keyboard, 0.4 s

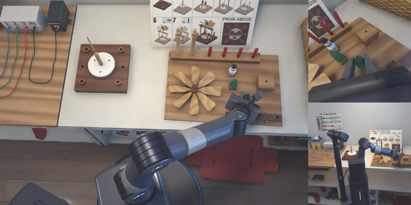R 282 1097 410, 37 65 66, 87 0 -49, 27. Base. Camera 1156, -7 94 34, 100 7 0

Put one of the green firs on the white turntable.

> a14 r30 w5 q5 x9
